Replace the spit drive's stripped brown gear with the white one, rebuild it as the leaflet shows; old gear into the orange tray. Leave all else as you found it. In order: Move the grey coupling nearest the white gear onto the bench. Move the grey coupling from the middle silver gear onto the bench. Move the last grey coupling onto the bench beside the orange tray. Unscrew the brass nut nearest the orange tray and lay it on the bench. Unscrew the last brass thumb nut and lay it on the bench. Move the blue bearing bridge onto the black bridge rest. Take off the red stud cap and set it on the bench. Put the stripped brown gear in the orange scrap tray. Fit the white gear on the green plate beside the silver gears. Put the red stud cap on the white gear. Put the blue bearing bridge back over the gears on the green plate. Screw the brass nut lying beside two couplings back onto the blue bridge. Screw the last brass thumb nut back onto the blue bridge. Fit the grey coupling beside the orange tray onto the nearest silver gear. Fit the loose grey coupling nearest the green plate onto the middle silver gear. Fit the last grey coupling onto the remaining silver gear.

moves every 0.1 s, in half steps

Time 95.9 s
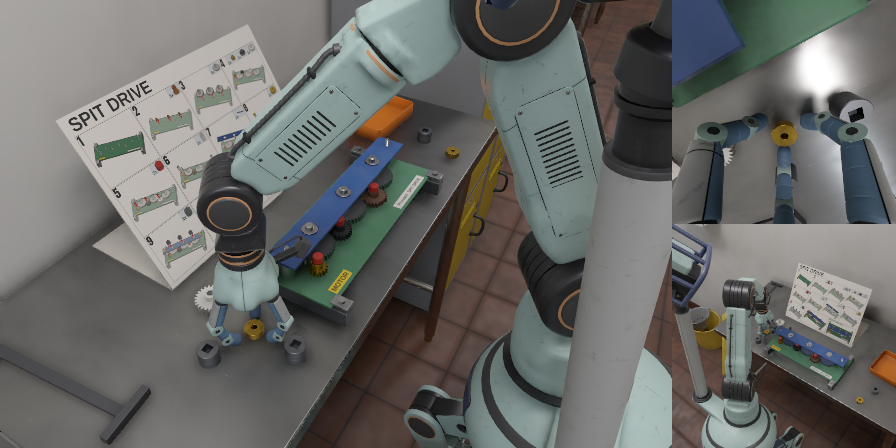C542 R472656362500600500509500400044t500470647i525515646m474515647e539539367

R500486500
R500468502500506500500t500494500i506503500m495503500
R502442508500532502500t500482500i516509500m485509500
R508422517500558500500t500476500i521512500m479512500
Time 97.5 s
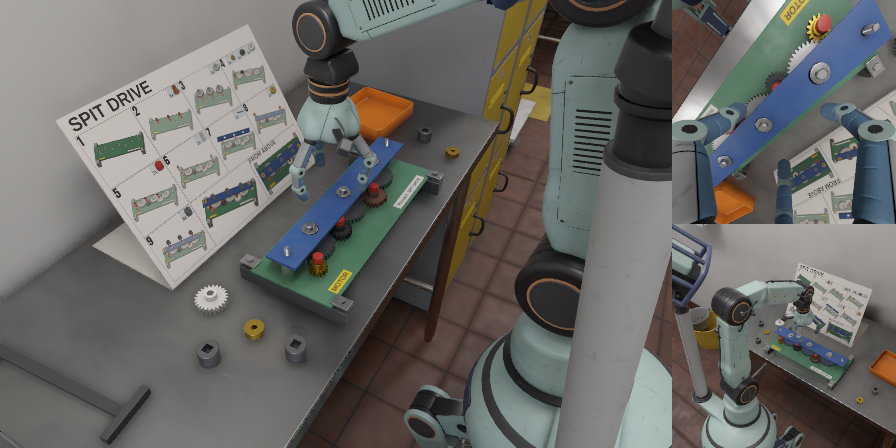C542 R500628418499600500405500532093t500445647i547527646m453527647e562531368

R527524553501550498500
R512526526502530500500
R504516509502516500500
hold
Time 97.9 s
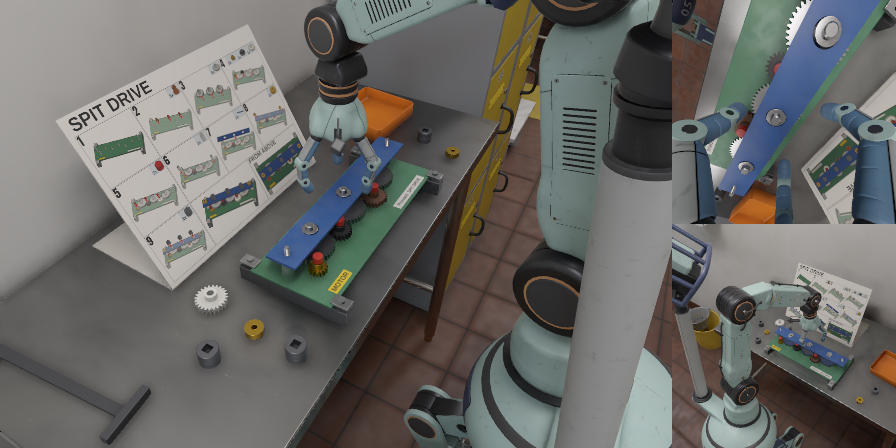C542 R503632424500600500414500551093t500445647i547527646m453527647e560532371

hold
hold
hold
R500508500
R500518500
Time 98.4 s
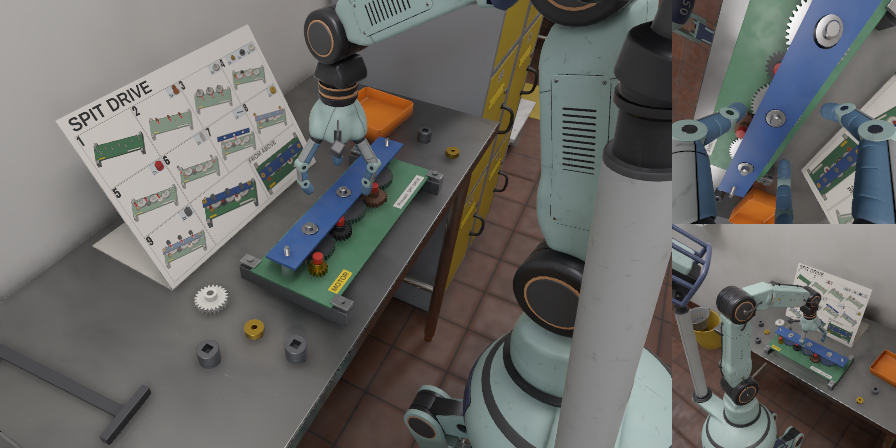C542 R503633424500600500414500550093t500445647i547527646m453527647e560532371

R500524500
R500526500500498500500t500506500i495497500m505497500
R500524500t500512500i489494500m510494500
R500520500i489494500m510494500
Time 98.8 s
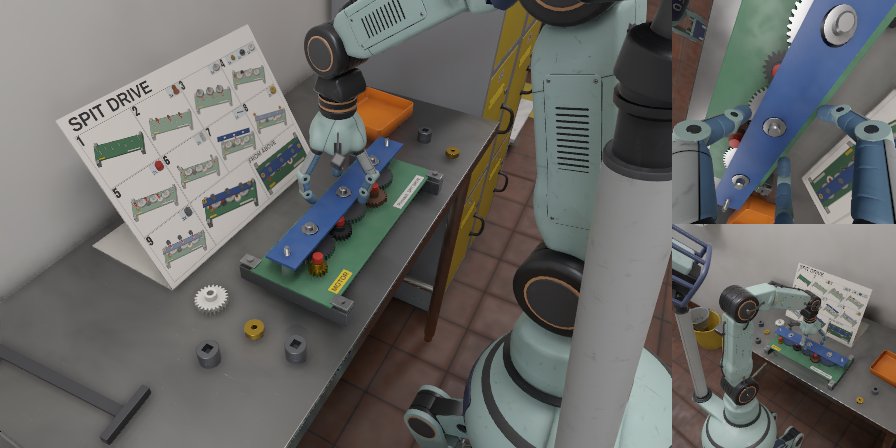C542 R503639424500600500413500550079t500453647i541524646m459524647e558533373

R500510500t500507500i494497500m506496500
Rt500502500i497498500m503498500
Rt500505499i494496499m506496499
Rt500507498i492494498m508494498
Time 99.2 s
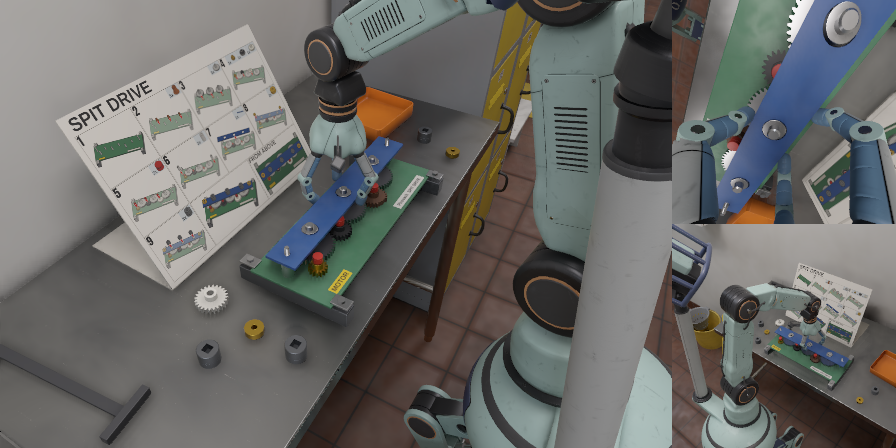C542 R503639424500600500413500550070t500455647i535522646m464522646e557533373

hold
Rt500512498i492493498m508493498
Ri494493499m506493499
Ri496493499
Ri497492499m504492499
R500494500
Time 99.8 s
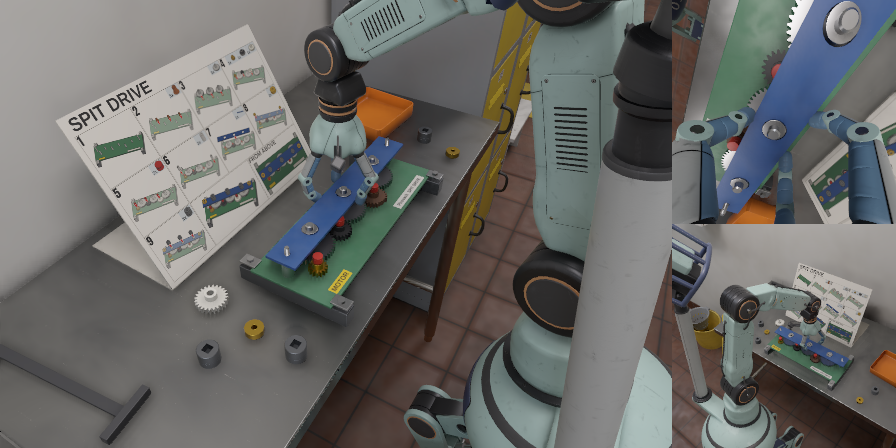C542 R503639424500600500413500550065t500456646i532521646m468521646e557533373

R500486500
R500478502i497492499m503492499
R500474502
R500472500
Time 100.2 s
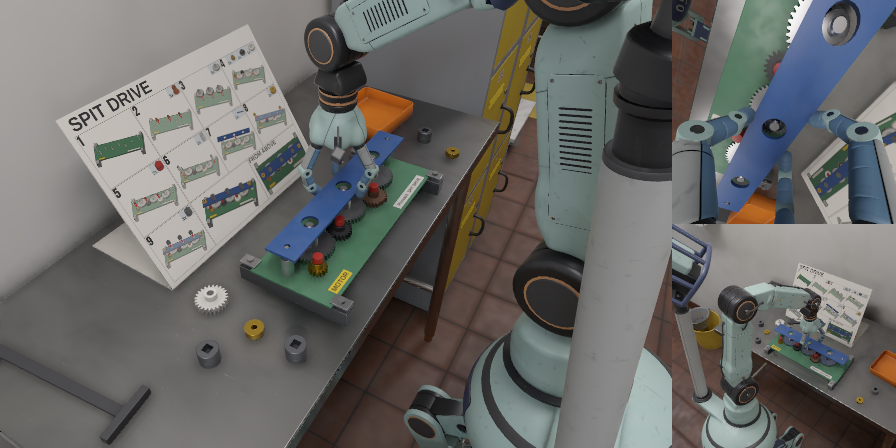C542 R503635424500600500413500550065t500455647i532520646m468521646e559532372

R500474498t500511498i498492499m502492499
R495482495500502500500
R488490491500506500500
R477494481500512500500i498492499m501491499
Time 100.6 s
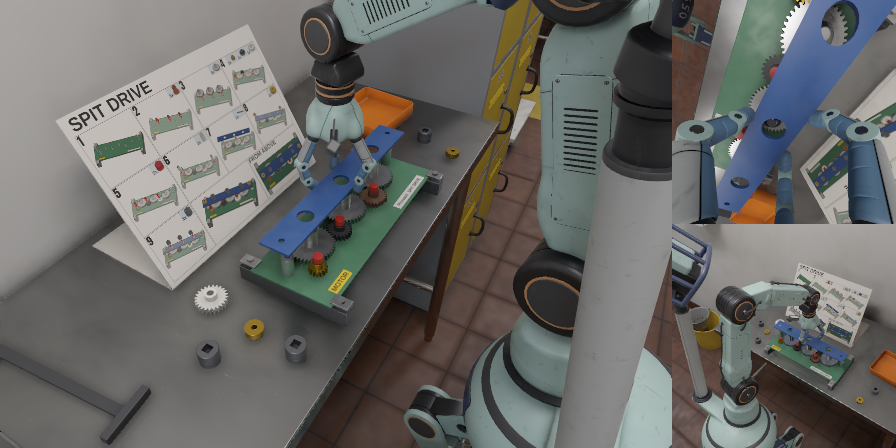C542 R501631422500600500415500553065t500455646i532520646m468520646e560532371

R466494469500516498500
R453492457500522498500
R443492450500528500500
R437492443500530502500
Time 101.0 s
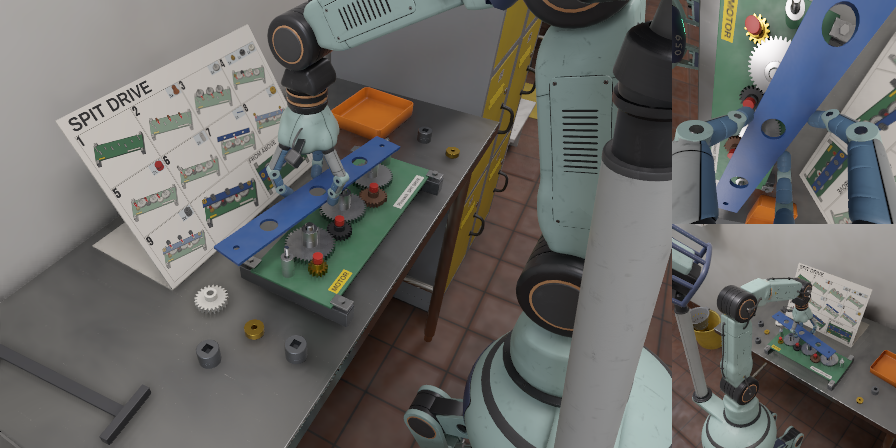C542 R490630412501600500426500567065t500454646i532520646m467520646e558532371

R432490438500532502500
R430490436500534500500
R430492436498534500500
R430492436498534500500
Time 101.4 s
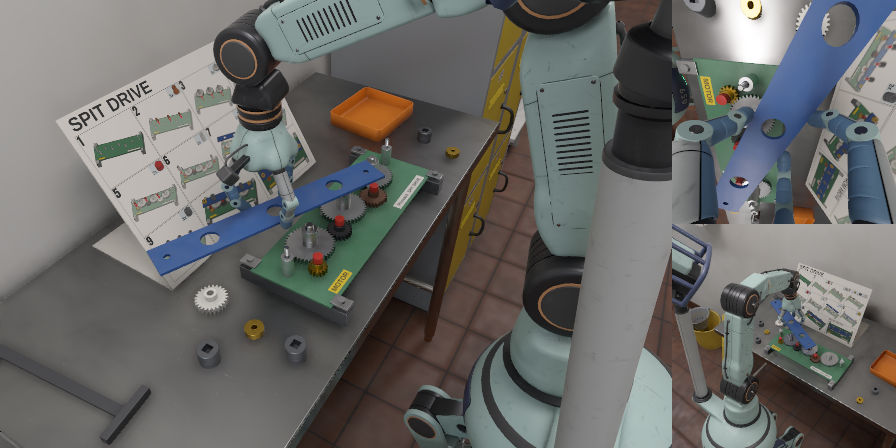C542 R475628398501600500446500584065t500454646i532520646m467519646e552534372

R430494438500534502500
R430496438500534502500
R430500436498534500500
R430504436498532500500
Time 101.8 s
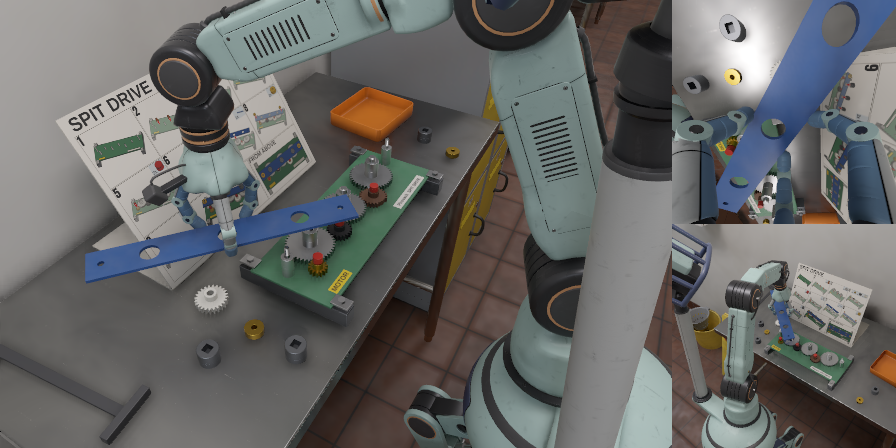C542 R459628384501600500469500595065t500454646i532520646m467519646e541538371

R430506438500532502500
R430510438500532502500
R430514438499532502500
R431518440499532502500
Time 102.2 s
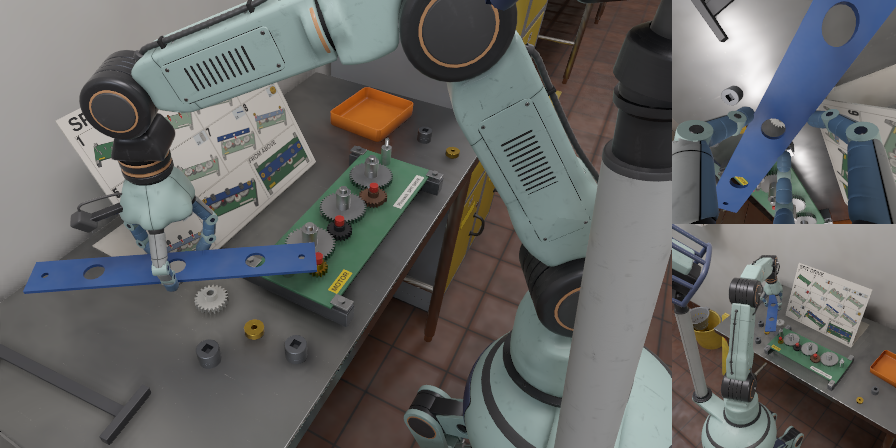C542 R444631370501600500493500600065t500454646i532520646m467519646e529544369

R431522440500532502500
R431526442500530500500
R431528440498530500500
R431530442499530502500
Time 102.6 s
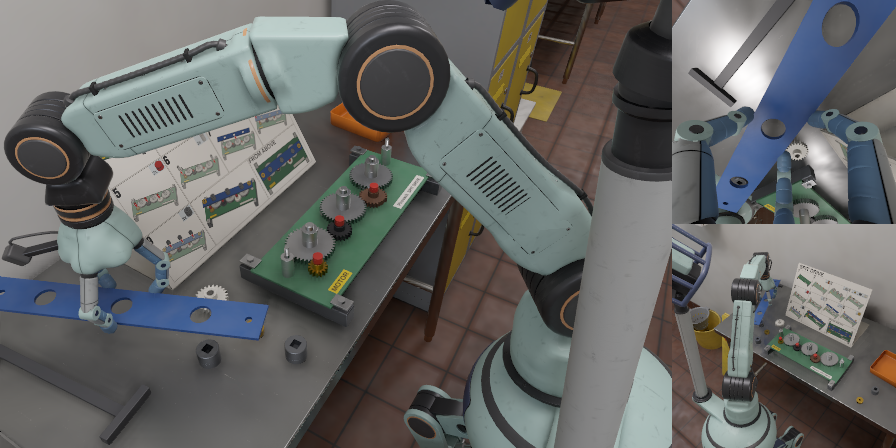C542 R429636357501600500516500599065t500454646i532520646m467519646e515555363

R434532444500530502500
R439534448500528502500
R442534452500526502500
R455530463499520502500
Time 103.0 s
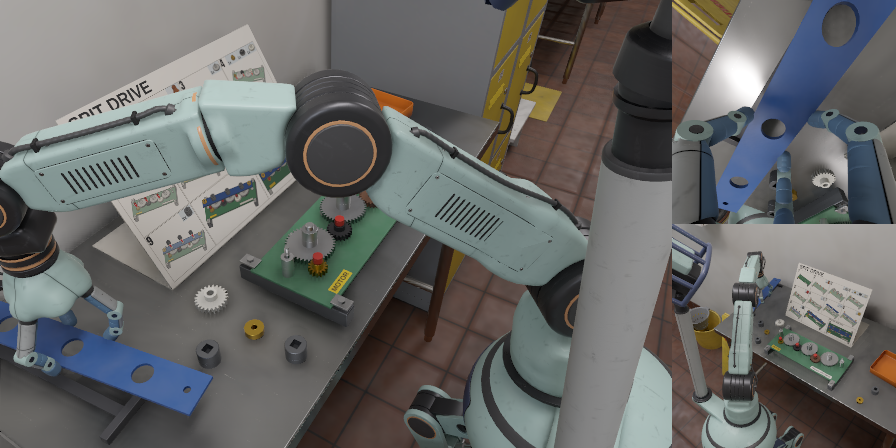C542 R416644346501600500536499593065t500454646i532520646m467519646e502570357

R467524471499514502500
R478518483500508502500
R488512493500504502500
R495504497
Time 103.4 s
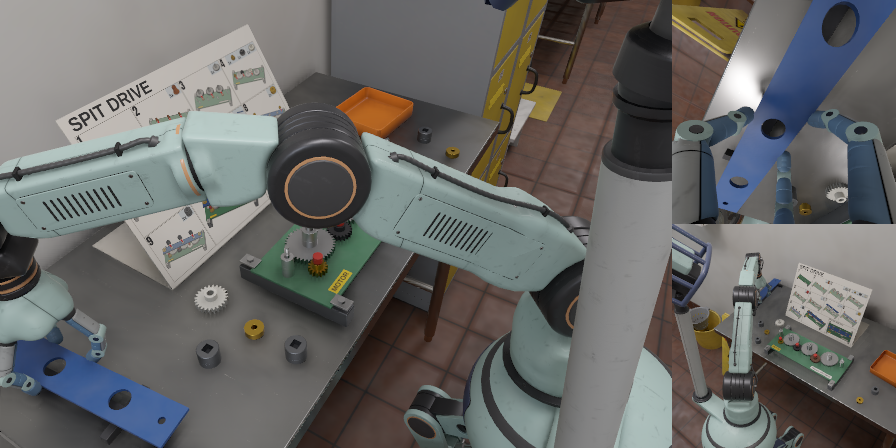C542 R411648343500600500542500591065t500454646i532520646m467519646e497578354

R500500498
hold
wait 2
R500506502
R501512504
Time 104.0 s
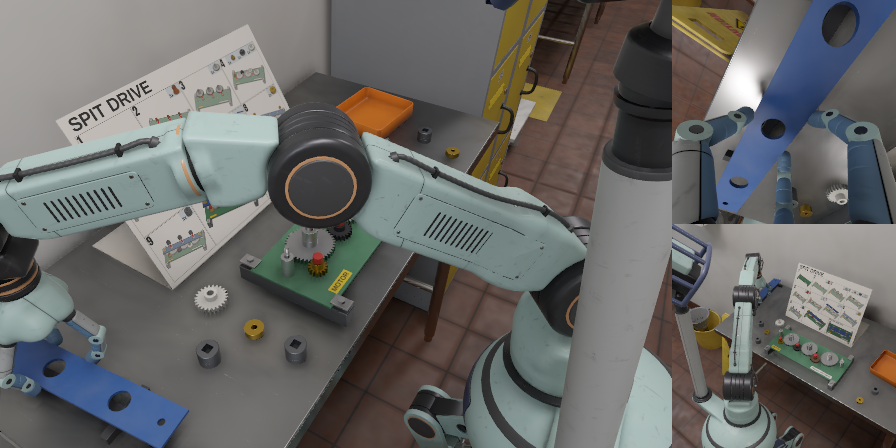C542 R411648343500600500542500591065t500454646i532520646m467519646e497578354

R501518504
R500520502
R502518500
R500516500t500509499i498495499m502495499
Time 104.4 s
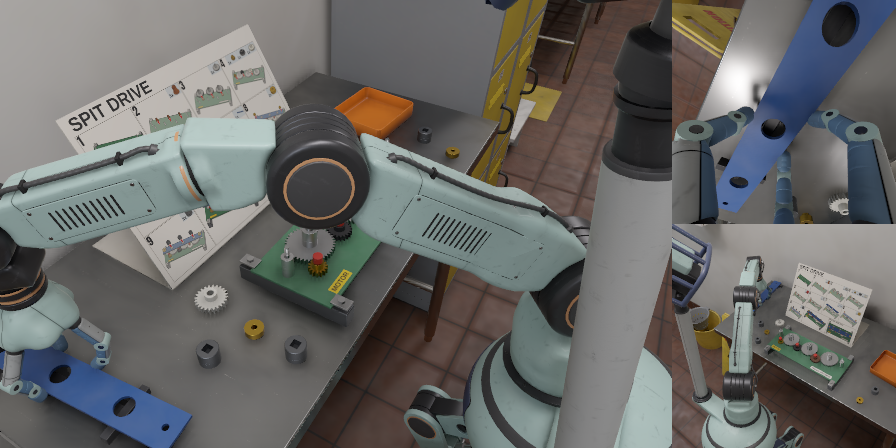C542 R412653343500600500542500591065t500454646i532520646m467519646e497578354

R500510500t500503500i500498500m501498500
Rt500499500i501501500m499501500
Rt500497500i503501500m497501500
Rt500495500i505502500m495502500
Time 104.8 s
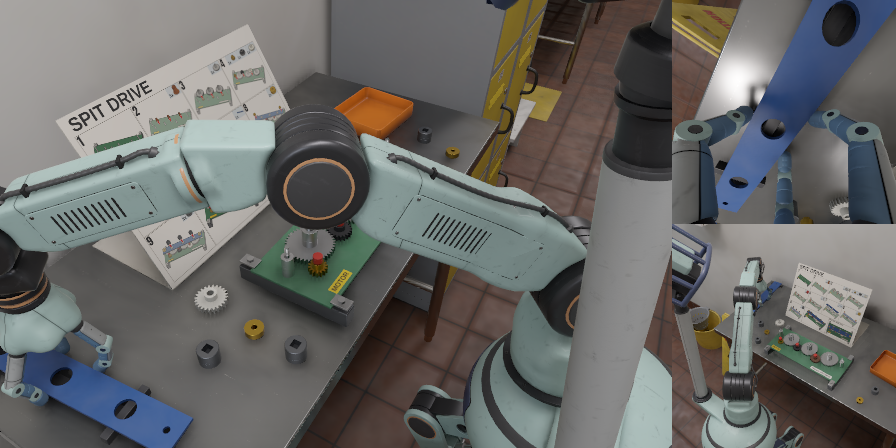C542 R412654343500600500542500591068t500452647i533521646m466521646e497578354

R500500500t500491500i514506500m487506500
Rt500494500i512505500m489506500
Rt500499500i508504500m493504500
Rt500503500i502501500m498501500
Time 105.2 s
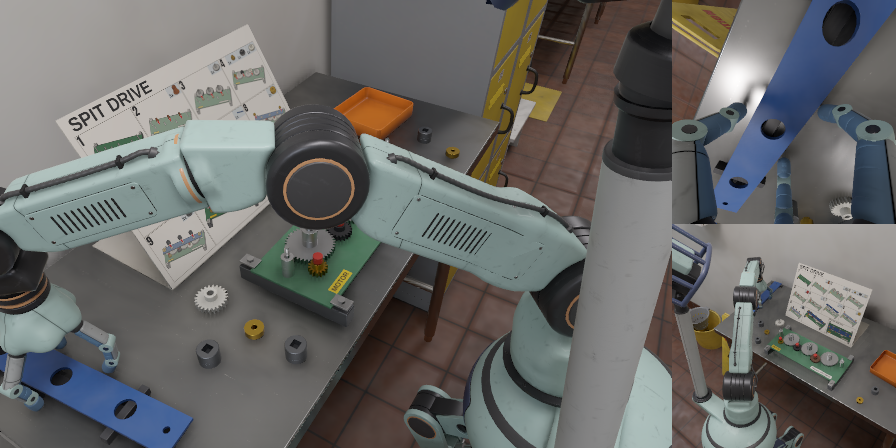C542 R412654343500600500542500591090t500445647i545526646m455526646e497578354

hold
hold
hold
R500488500
R502474501500498500500
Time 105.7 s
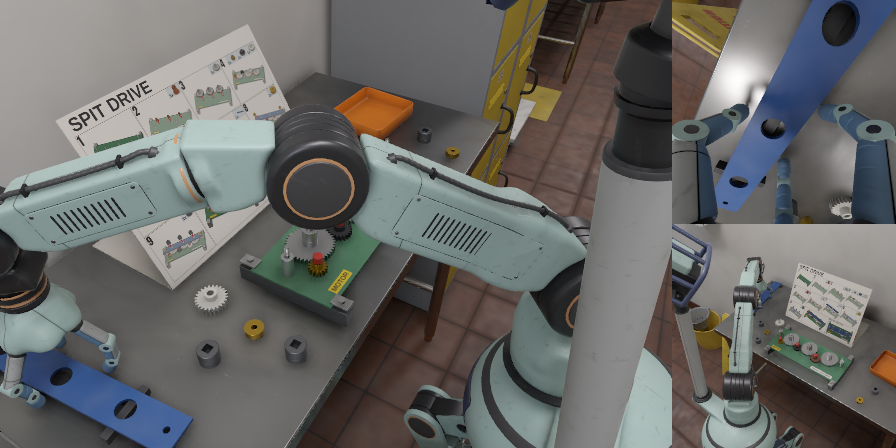C542 R412653343500600500542500591088t500448647i545526646m455526646e497578354

R510454508500484500500
R523440519500470498500t500506500i495497500m505497500
R546442539500458498500t500512500i489494500m511494500
R566456553500452500500t500512500i489494500
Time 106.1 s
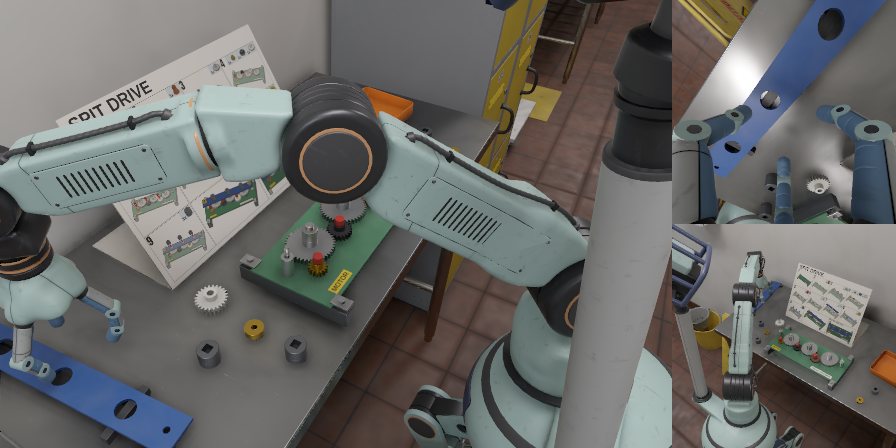C542 R417642348500600500522500597078t500453647i541524646m459524647e502569357

R578468562500448500500t500512500i490494500m510494500
R583480565500448498500t500512500i490494500m510494500
R580488564500448498500t500512500i490494500m510494500
R581490565500448498500t500512500i490494500m510494500
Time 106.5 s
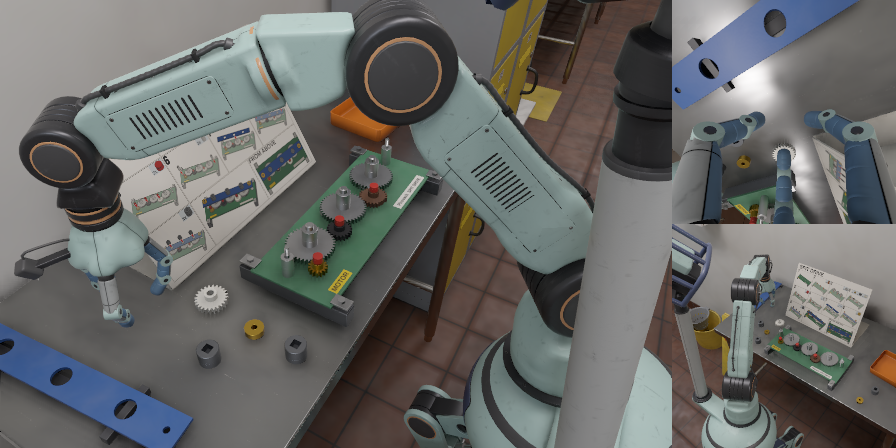C542 R434637361499600500483500599049t500469647i528516646m471517647e518552365

R581492565500448498500t500506500i492495500m509495500
R581492565500448498500t500504500i496498500m505497500
R580492564500448498500i499500500m501499500
R580492564500450498500t500506498i495497498m505497498
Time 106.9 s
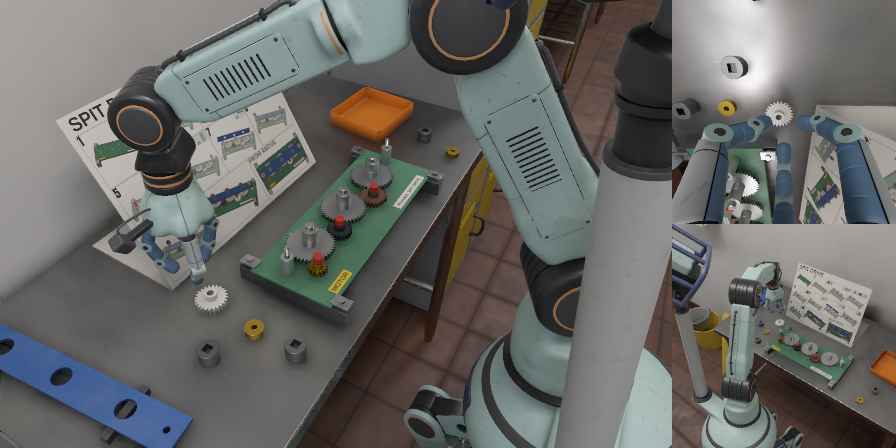C542 R452636376499600500446500584033t500476647i521513646m479512647e533542370

R581492565501448498500t500501500i500499500m501500500
R581490565502448500500i499499500m501500500
R581492565500448498500
R581492565500448498500
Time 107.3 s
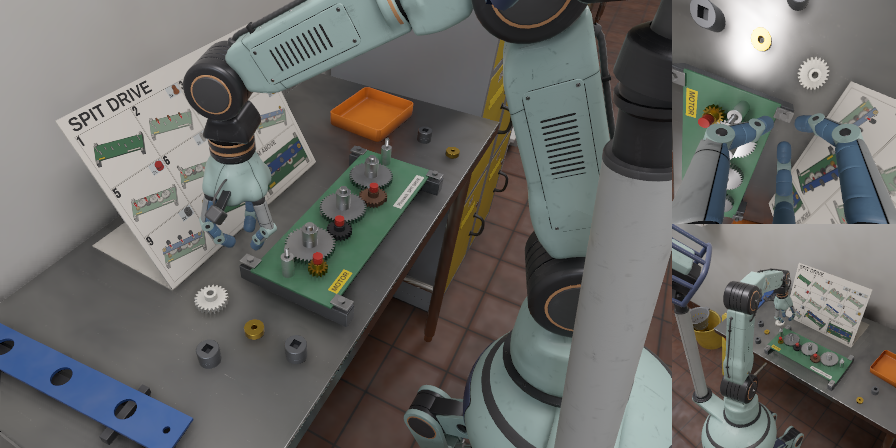C542 R470634390499600500418500557030t500478647i520511646m480512646e547536372

R581492565500448498500
R581490565501448498500
R579490566501448498500
R579492566500448500500
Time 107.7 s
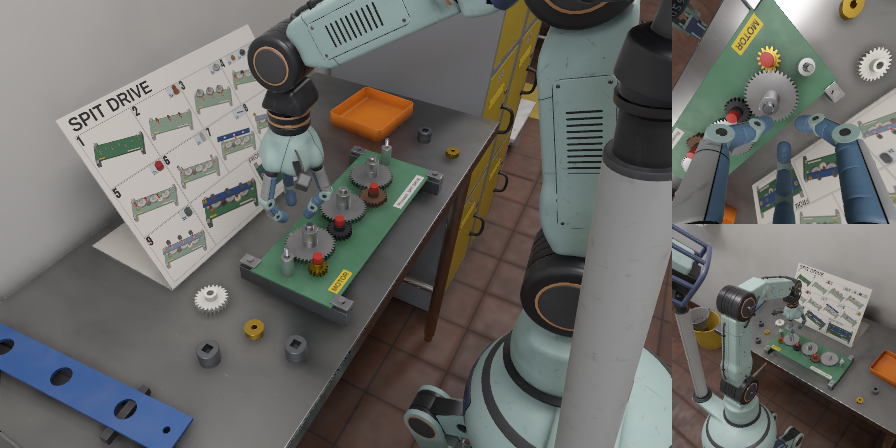C542 R488632404500600500402500521030t500477647i520511646m480512646e558532370

R581492565500448500500
R581492567501448498500
R579492566501448498500
R579494566501448498500
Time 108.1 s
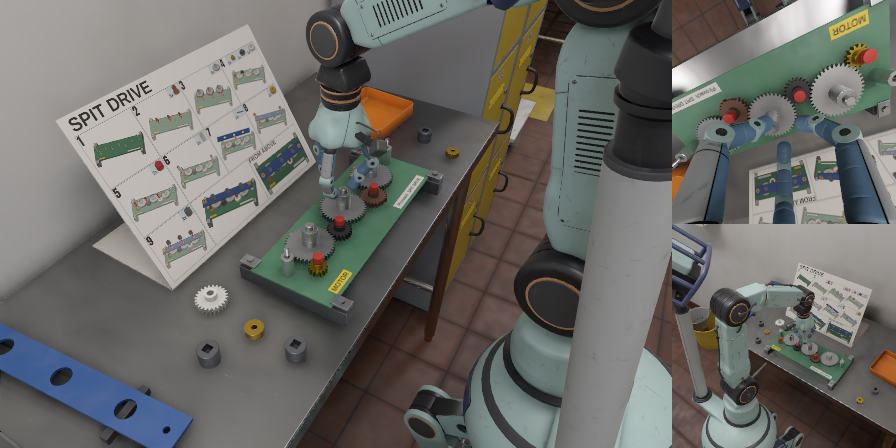C542 R505631419499600499402499482030t500477647i520511646m480512646e564531367

R574502561501452498500
R561510552502460500500
R539518534502472500500
R519520518500482498500
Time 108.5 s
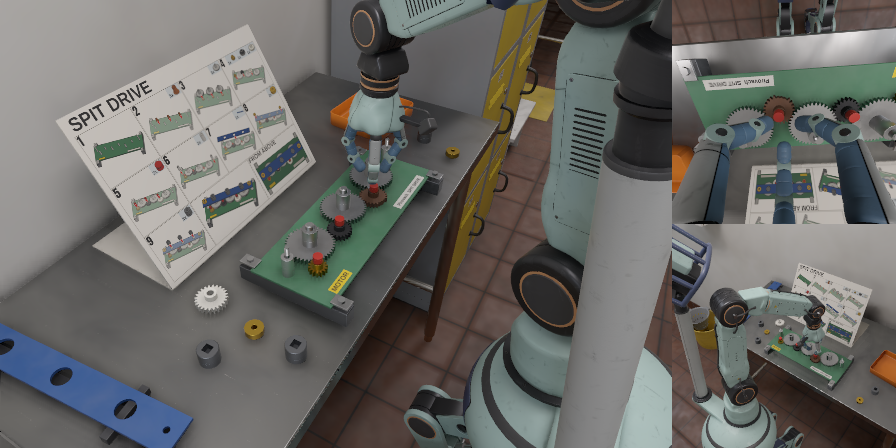C542 R519632429499600500411499454030t500477647i520511646m480512646e564531367

R506514507500490498500
hold
hold
hold
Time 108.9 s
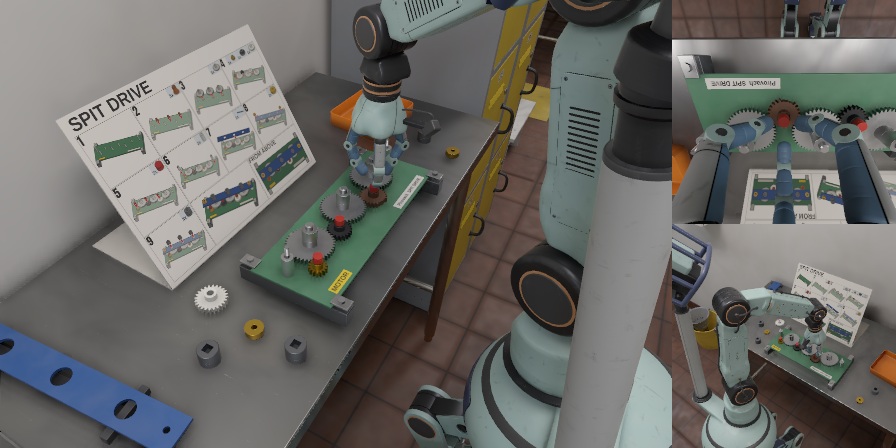C542 R519634430500600500413500450030t500477647i520511646m480512646e563531368

hold
R500508500
R500516500
R500524500
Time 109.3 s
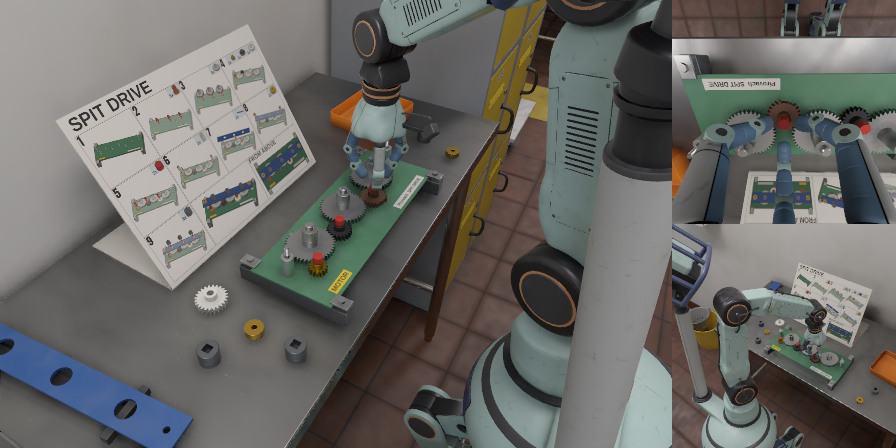C542 R519637430500600500413500450030t500477647i520511646m480512646e563531368

R500528500t500505500i497498501m504498501
R500526500
R500520500502500500500t500506500i496498500m504497500
Rt500506500i495497500m505496500
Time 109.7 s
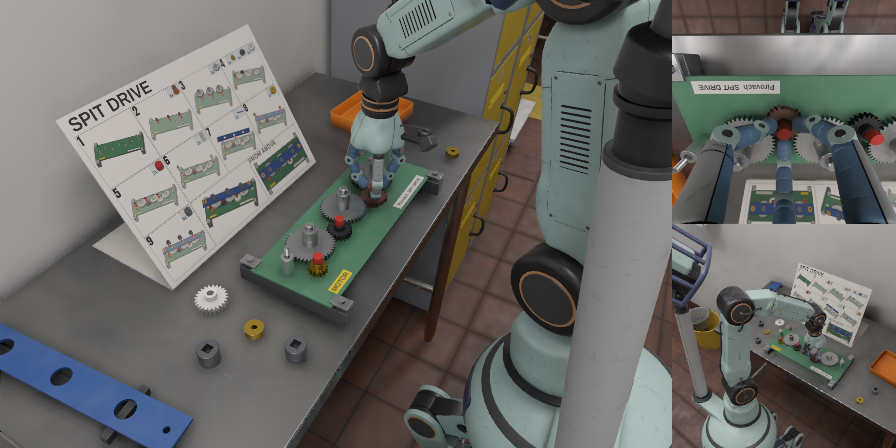C542 R519642430500600500413500450021t500483647i517509647m484509647e561532371

Rt500505500i495497500m505497500
R500500500t500506500i495498500m505497500
Rt500501499i495497499
Rt500500499i497498499m501499499
Rt500507496i493496496m508495495
Rt500512495i488493493m514492492
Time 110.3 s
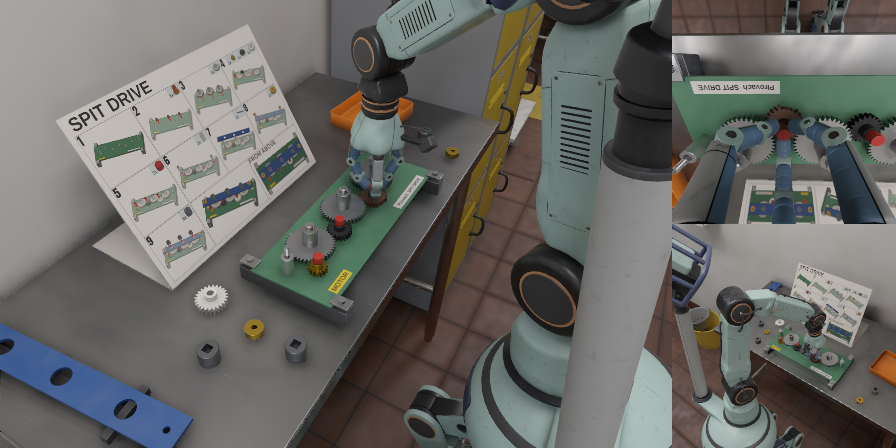C542 R519642430500600500413500450012t500486647i512506647m487507647e561532371

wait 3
R500496498
R500494500
Rt500511495i487494493m515493492
Rt500512494i486493492m516492491
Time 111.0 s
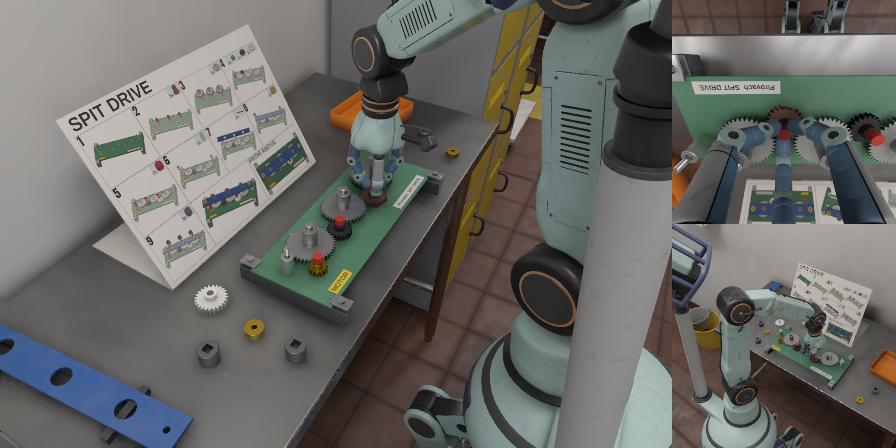C542 R519641430500600500413500450010t500488647i512506646m488506647e561532371

Rt500513493i484492490m518491489
Rt500514493i483492490m518490489
hold
hold
R500494498t500517491i479489486m523488485
Rt500518490i478488485m524487484
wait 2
R498494500t500523486i472485479m531484477
R498492500t500524484i471484477m532483475
hold
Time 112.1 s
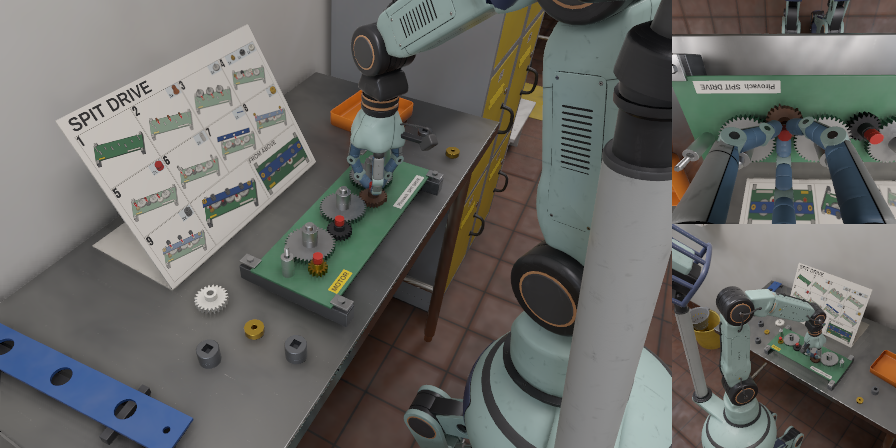C542 R519640430500600501413500450009t500489646i512505646m489507647e561532370

Ri469486477
Rt500517490i474490483m525484482
Rt500515492i475492485m522484484
Rt500513493i477494487m520485486
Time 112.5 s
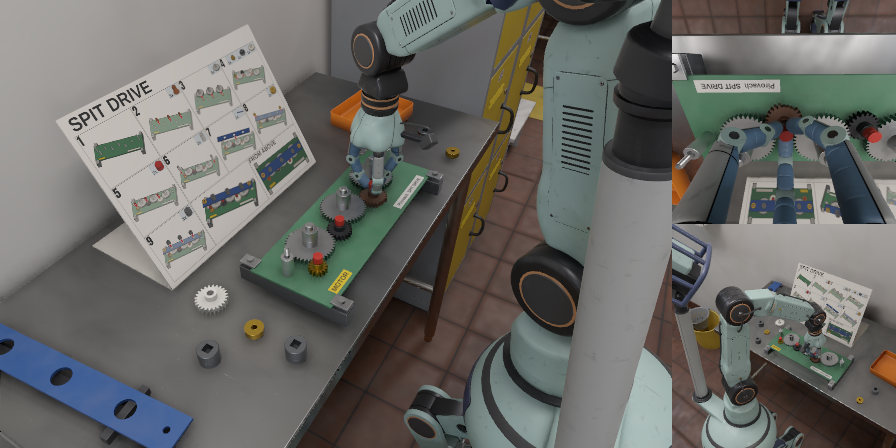C542 R519640430500600501413500450009t500490645i512505646m489508647e562532370

Rt500511494i480495489m518487488
Rt500510495i482496491m516489490
Rt500509496i485496492m516491491
Rt500508496i486496493m515492491
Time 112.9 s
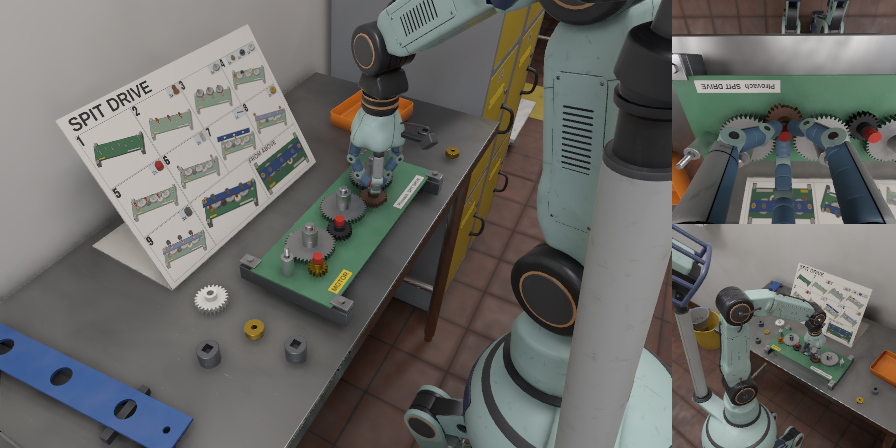C542 R519640430500600500413500450010t500489646i511507646m487506647e562532370

Ri488495493
Rt500508496i488496494m515493492
R500500500t500507497i489496495m514494493
R500492500
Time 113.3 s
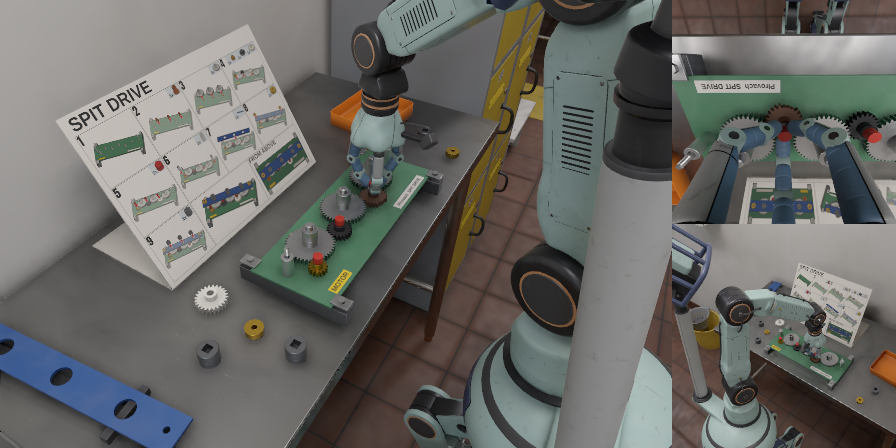C542 R519640430500600500413500450011t500488646i511507646m487507647e562532370

R500482500
R504468507i489496494
R510458518
R526464543
